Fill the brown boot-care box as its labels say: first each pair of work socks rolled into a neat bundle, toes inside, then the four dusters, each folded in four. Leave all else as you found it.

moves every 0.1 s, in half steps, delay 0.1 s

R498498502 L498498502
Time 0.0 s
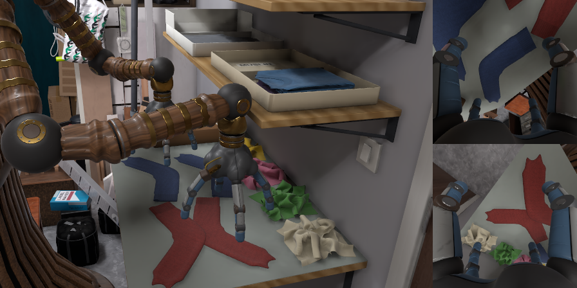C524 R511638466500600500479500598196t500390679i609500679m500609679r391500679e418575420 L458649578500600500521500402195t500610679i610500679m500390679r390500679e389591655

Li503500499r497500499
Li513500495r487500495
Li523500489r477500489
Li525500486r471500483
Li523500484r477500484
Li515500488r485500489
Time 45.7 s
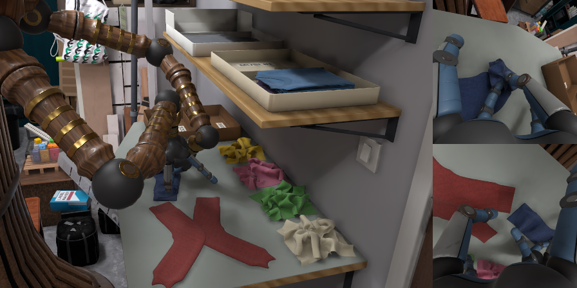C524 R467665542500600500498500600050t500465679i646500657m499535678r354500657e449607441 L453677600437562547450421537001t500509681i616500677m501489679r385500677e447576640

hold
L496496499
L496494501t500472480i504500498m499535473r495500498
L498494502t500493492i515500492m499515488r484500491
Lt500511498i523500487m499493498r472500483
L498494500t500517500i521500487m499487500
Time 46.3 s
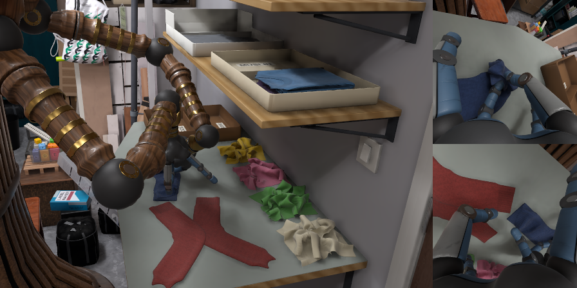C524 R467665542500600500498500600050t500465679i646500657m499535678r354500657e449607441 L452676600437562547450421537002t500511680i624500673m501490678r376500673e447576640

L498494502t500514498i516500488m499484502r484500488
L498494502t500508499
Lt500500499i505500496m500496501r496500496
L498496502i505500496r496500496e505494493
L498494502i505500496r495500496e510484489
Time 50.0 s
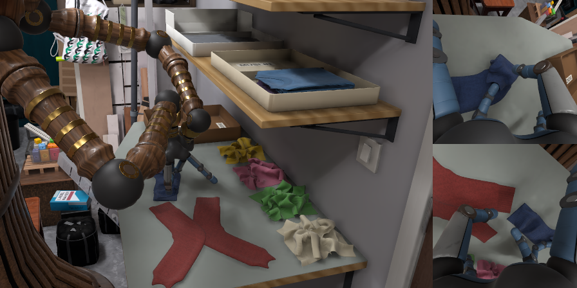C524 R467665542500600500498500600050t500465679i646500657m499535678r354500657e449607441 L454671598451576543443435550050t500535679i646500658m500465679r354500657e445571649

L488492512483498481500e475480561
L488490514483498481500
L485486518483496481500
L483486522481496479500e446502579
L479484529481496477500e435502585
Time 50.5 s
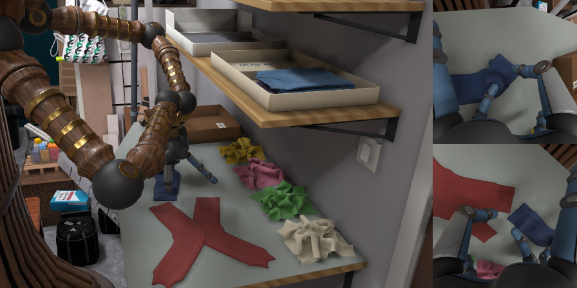C524 R467665542500600500498500600050t500465679i646500657m499535678r354500657e449607441 L451669602466590529431456558050t500535679i646500658m500465679r354500657e437565667

L474482537481496477500
L471480544481496477500
L468480552481496477500
L469480558481496479500
R497500504500498500500 L468480564485494482500
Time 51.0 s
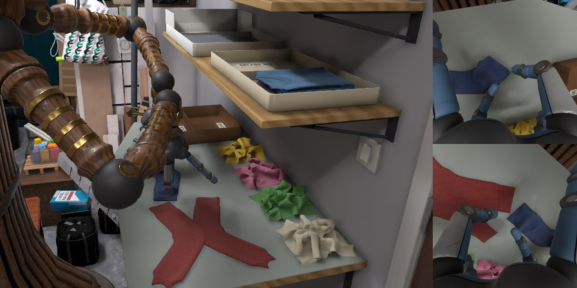C524 R467665542500600500498500600050t500465679i646500657m499535678r354500657e449607440 L445664613487599510422484561050t500535679i646500658m500465679r354500657e415563693

R493498517498492500500 L468480576490494486500e391470568
R491496533494484499500e545470539 L469482584493496491500e394462559
R490496541492480497500e564450548 L470484591495498495500
R487496545492478497500e554460555 L472484595497498495500
R485494548494476499500 L472486591497496495500
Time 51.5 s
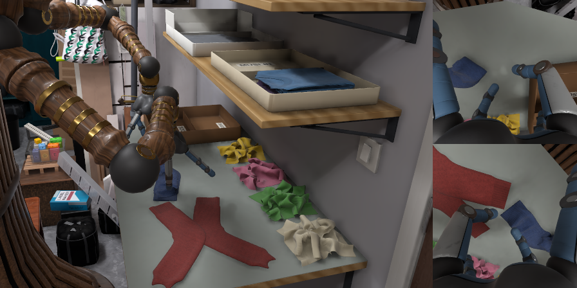C524 R465665550502600496486505599050t500465679i646500657m499535678r354500657e457601448 L437659636498600501419498559050t500535679i646500658m500465679r354500657e383555712

R484494550494474499500 L475488583
R484496552492474497500 L482490580500500498500
R483498556492472497500 L487490575
R481500560492472497500 L487492571e452468507
R479498562492472497500e535460590 L488492569
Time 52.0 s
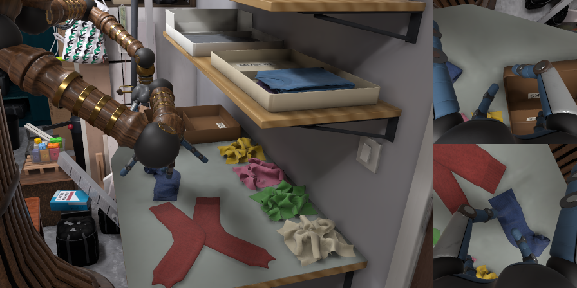C524 R461664565505599489461513591050t500465679i646500657m500535678r354500657e467596467 L432657659500600500418500558050t500535679i646500658m500465679r354500657e358546718

R479498562493474495500e540440597 L488492565
R479498562491474493500e526456597 L490494563
R477500561493476493500e508480594 L493496562
R475500559493478493500 L493496558
R478500555493478493500 L495496532
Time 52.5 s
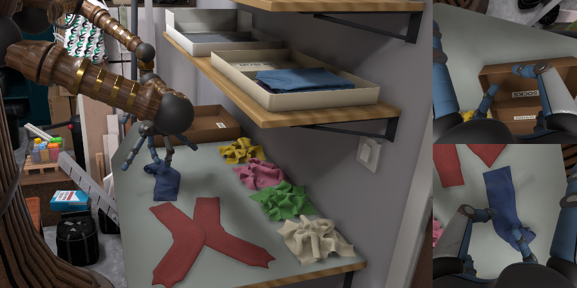C524 R455664583514597482441523577050t500465679i646500657m500535678r354500657e474586494 L430656678500600500418500558050t500535679i646500658m500465679r354500657e346539719

R478502553493478493500 L499496508
R478502549495480493500
R479502545495482493500
R481500544495484493500
R482500540497486495500
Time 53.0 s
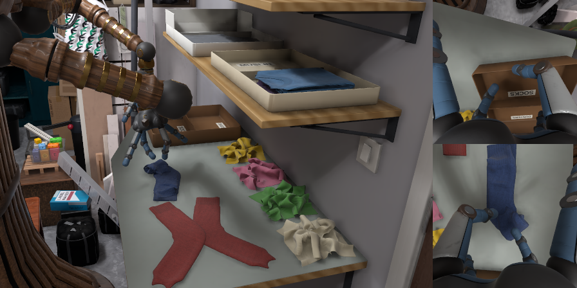C524 R450665598524595479429532562050t500465679i646500657m500535678r354500657e472584515 L430655681500600500418500558050t500535679i646500658m500465679r354500657e344539719

R489500523498490498500e493490533
hold
hold
hold
hold
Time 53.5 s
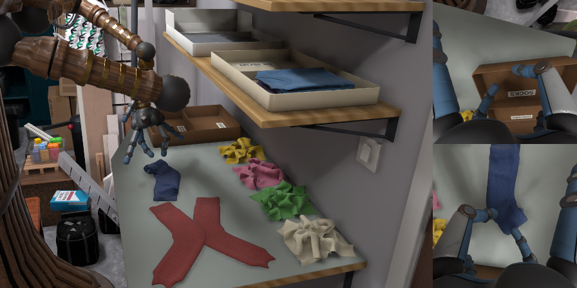C524 R449665602527594479426534558050t500465679i646500657m500535678r354500657e470582523 L430655681500600500418500558050t500535679i646500658m500465679r354500657e344538719

hold
L498498498
L499498496
hold
hold
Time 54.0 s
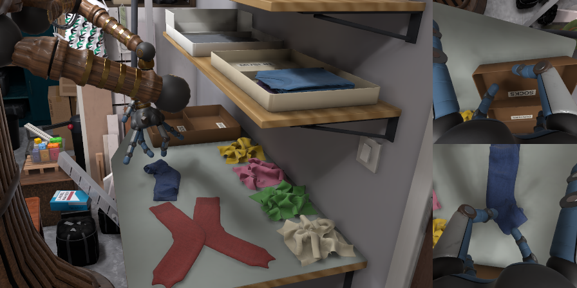C524 R449665603527594479426534558050t500465679i646500657m500535678r354500657e470582523 L430655681500600500418500558050t500535679i646500658m500465679r354500657e344539719

hold
R486500510493500491500t500504500m500496500e491478547
R474504522487500482500e478460590
R472508528483498477500t500504500e466456608 L496498499
R474512524482498475500t500503499i499500501m501496499r501500501e455460611
R479516519480498473500t500510496i496500503m501485494r504500503e443462613
